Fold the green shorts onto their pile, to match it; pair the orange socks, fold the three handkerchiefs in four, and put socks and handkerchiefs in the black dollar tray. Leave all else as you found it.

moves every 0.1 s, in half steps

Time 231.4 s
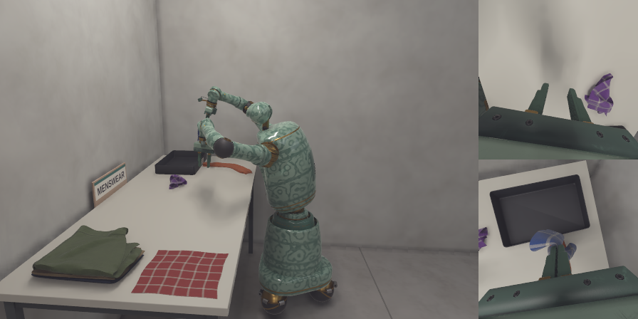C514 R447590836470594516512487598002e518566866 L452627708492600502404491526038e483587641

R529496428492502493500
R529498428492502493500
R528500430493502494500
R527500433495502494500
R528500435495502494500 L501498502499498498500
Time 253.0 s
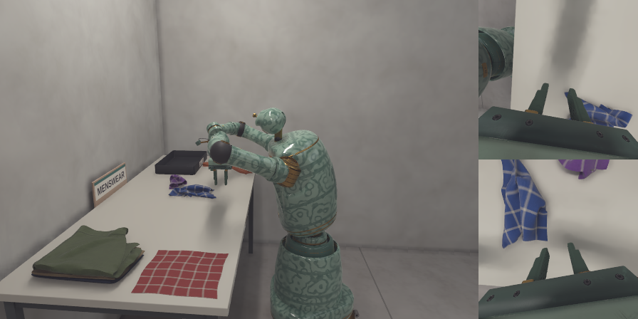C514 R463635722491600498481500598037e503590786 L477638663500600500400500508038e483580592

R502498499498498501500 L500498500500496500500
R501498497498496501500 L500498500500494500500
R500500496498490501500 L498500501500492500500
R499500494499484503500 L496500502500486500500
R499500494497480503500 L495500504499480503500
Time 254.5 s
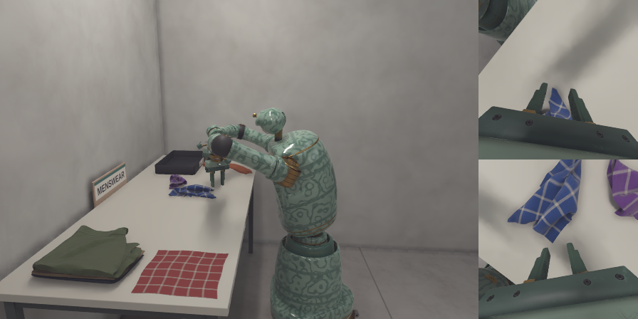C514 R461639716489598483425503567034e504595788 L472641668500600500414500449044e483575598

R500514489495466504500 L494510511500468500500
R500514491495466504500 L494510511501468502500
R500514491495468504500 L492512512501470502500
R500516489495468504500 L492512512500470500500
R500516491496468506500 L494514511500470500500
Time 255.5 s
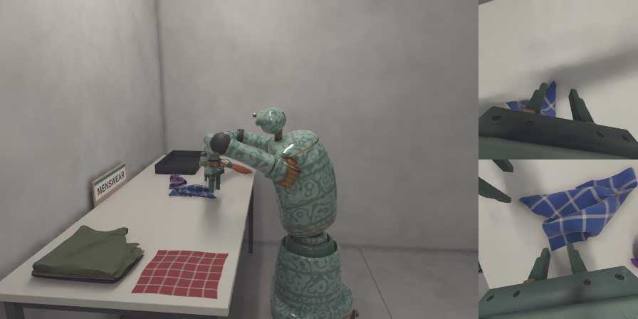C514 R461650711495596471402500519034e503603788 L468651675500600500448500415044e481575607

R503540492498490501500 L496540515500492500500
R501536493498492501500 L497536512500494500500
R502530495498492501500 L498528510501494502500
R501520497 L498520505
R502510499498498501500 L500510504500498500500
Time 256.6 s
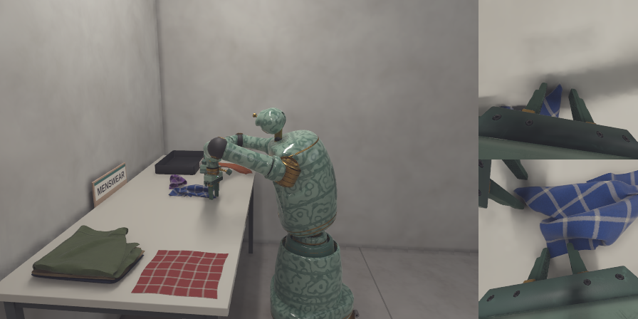C514 R461659709496595469401500511034e502608788 L467660678500600500453500412044e479580612

R502502499 L500502500
R502504499 L502504499
R502504499 L502504499
R501504497 L502504499
hold
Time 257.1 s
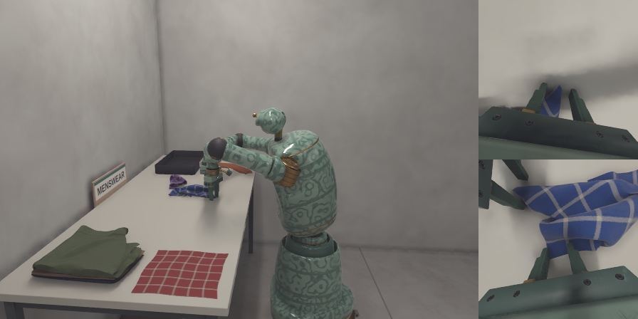C514 R461660709496595469401500511034e502609788 L467661678500600500453500412044e478581612

R499504498500498500497 L500504500
R500504500500498500496 L500504500
L500504500
R500504500500502500503
hold
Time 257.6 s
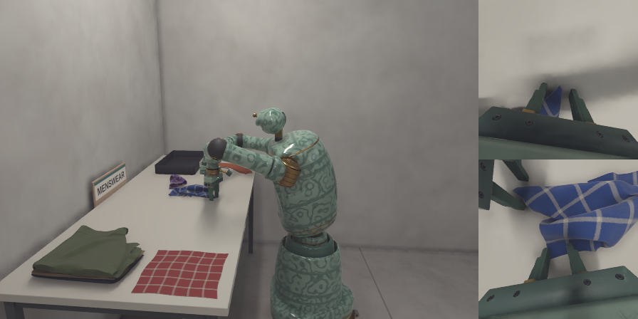C514 R461660709496595469401500511033e502609788 L467662678500600500453500412044e478581612

hold
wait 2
R500504500500500500493 L500504500498500501494
R498504501
R496504502502500499490 L500504500500500500490
R496504500 L499504498500500500500
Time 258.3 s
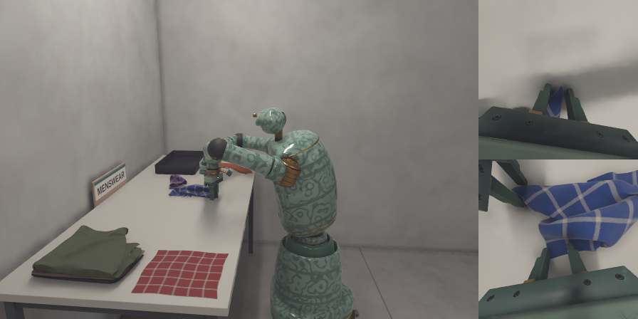C514 R460660709497595469401500511030e501609788 L467662678500600501453501412029e478581612

R496504500500500500500 L499504498498500501493
R495504502500500500490
R495504502500500500490 L500504500500500500490
R494504501500500500497 L500504500500500500490
R496504500500500500494 L499502498500500500495
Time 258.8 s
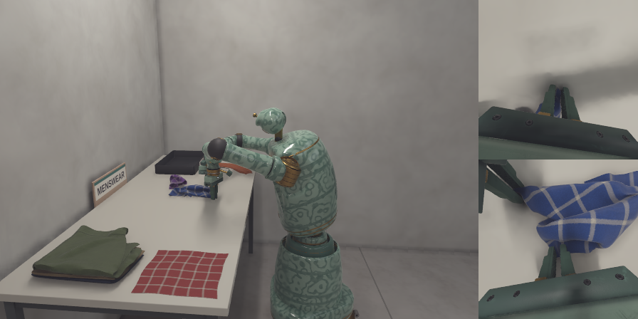C514 R459660709497595469401500511004e501609787 L467662679500600501453500412007e478581612

R496504500 L499504498
R496504500500500500495 L499504498498500501495
R494504501
hold
hold
R498506501
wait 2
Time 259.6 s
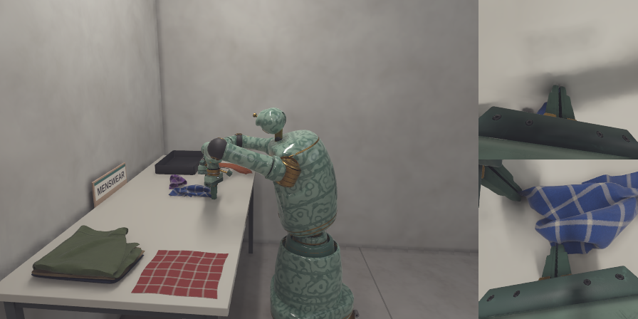C514 R458660709497595469401500511002e501609787 L467662678499600500453500412002e478581612

hold
R498502501 L500500496
R498498501 L499496494
R500490500 L499488492500502500500
R502482499501500502500 L498478490503504501500
R500472500 L496470486503506503500
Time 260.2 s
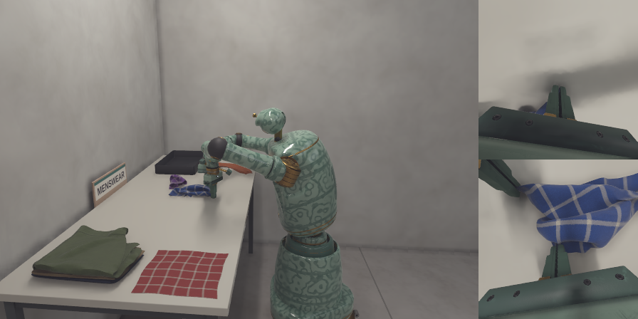C514 R458658709496595469401500511002e501608787 L466659676499600501451500413002e479580610

R497466499501500502500 L494466483502508504500
R497458497502500504500 L493458479502510504500
R498454496 L490454478502510504500
R498452496500500504500 L489450476503512503500
R497452497 L487450477503512503500
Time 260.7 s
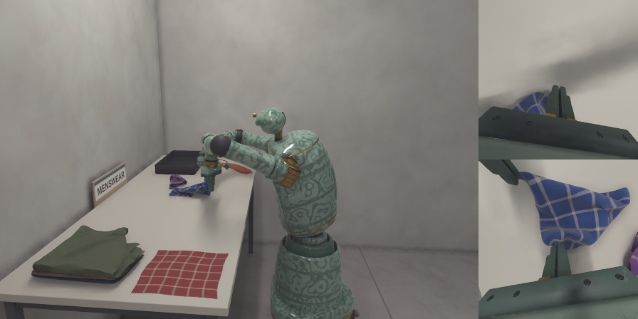C514 R457647709493595469401497511002e501602786 L464647671496600504443501418002e482576602

R495452498500500504500 L486450478502512504500
R494450496 L483450477502512505500
R494452496502500504500 L483452477504512505500
R494452496502500504500 L482452480504512505500
R494454496500500504500 L480452480502512504500
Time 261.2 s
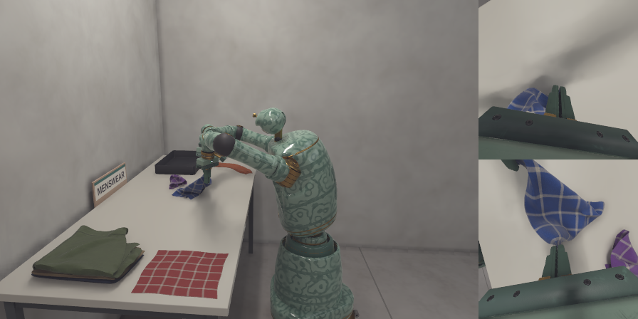C514 R455634708491595470401494511002e500595784 L459634665492599508435501424002e486573593

R494454496500500504500 L480452480502510504500
R492454497501500506500 L480454480502510505500
R489454496501500508500 L478454481503508507500
R487454495502500510500 L477456482503508507500
R483456497502500510500 L475456483503506507500
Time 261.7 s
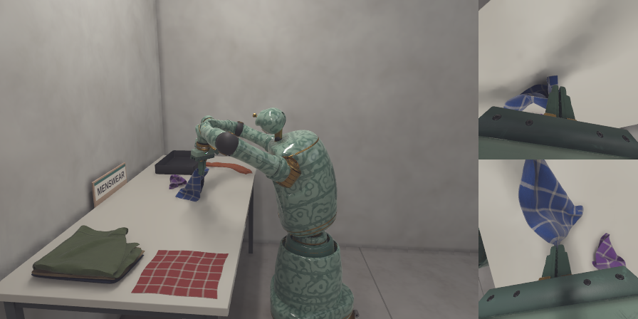C514 R452622707484594471401487510002e500589782 L453622660488599511429499430002e489570588

R480456496500498511500 L472456482503506507500
R476456495500498511500 L471454485503506507500
R473456494500500511500 L468456484503506507500
R471456493500500511500 L467458484503506507500
R469458494500498511500 L465458485503508507500
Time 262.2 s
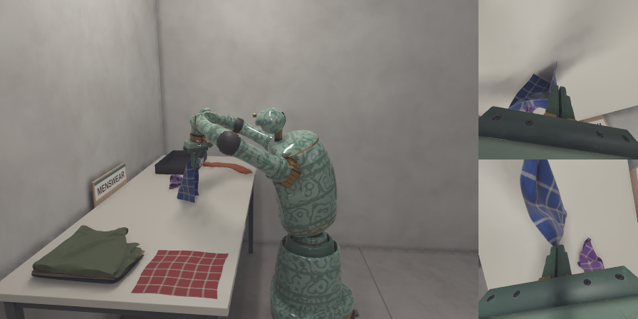C514 R445611705476593471403478509002e499583778 L444611655483597515425497434002e491569586

R467458495500498511500 L463458486503508507500
R464458494500500511500 L461458487503506507500
R464458492501500513500 L459458488504506509500
R462460493501500513500 L457460488504506509500
R461460496500498511500 L459462488503506507500
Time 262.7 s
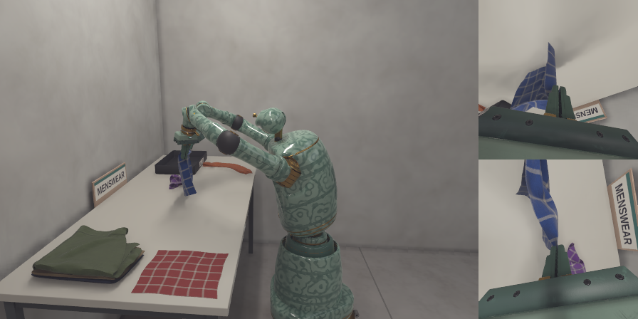C514 R435600704468590472405469508002e498578771 L433600651477595520421494439002e490569588

R464464494502498510500 L463466490503504507500
R469470494501500508500 L468470492502504505500
R476476495501500508500 L473476494502504505500
R481482497501500506500 L480480496
R488486499 L488486497500502504500
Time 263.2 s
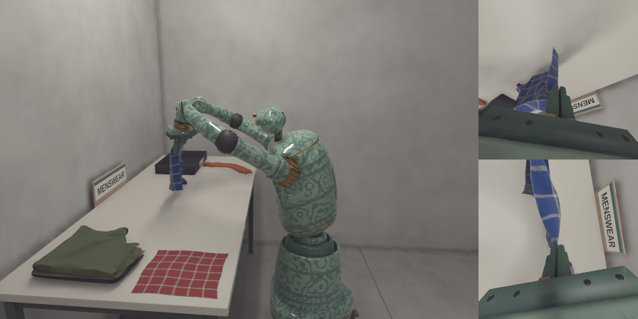C514 R428594703463589472407463507002e496574765 L426594649475594522420492441002e489569591

R493490499499500503500 L493490499
L497496499
hold
hold
L502498499
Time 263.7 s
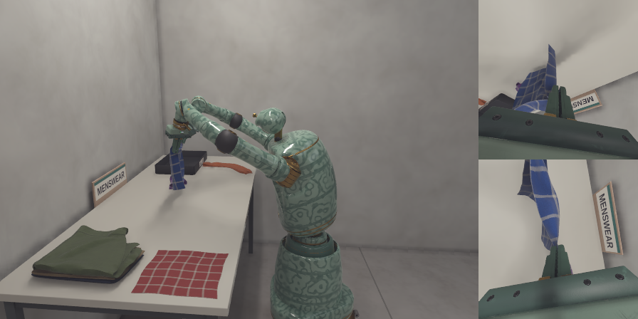C514 R427593702462588472408463507002e496574764 L425593649474594522420491441002e488569592

hold
hold
hold
hold
hold
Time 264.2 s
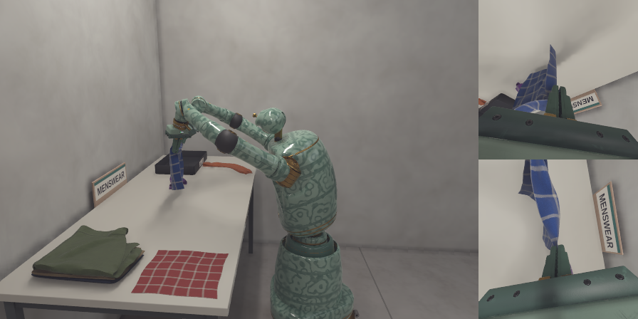C514 R427593702462588472407463507002e496574764 L425593649474594522420491441002e488569592

hold
hold
hold
L502498499500502500500
L502498499501506502500
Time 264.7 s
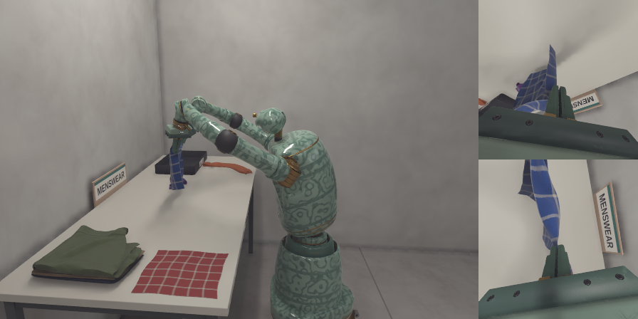C514 R427593702462588472407463507002e496574764 L425593649474594522419491442002e488569592

L500498500502510504500
R502498499498498501500 L500498500503512503500
L499498498503518503500
R503498501496498500500 L501498497502522505500
L501498497503526507500
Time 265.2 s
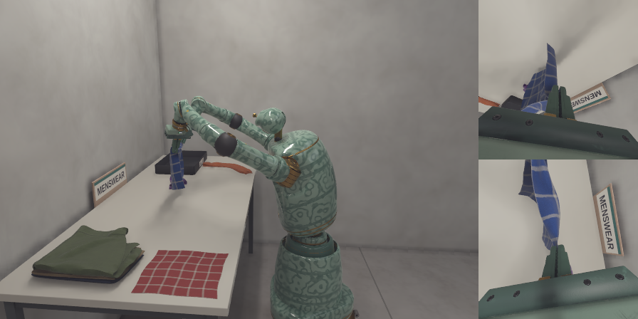C514 R428593703463588469407463507002e496575765 L425593649474592529411489455002e488572590

R503496501496498502500 L501498497503526507500e501508487
R502496499496498502500 L499496498503526507500
R503498501 L501496497503526507500
R503498501496498500500 L500498496503526507500
L500498496505526506500
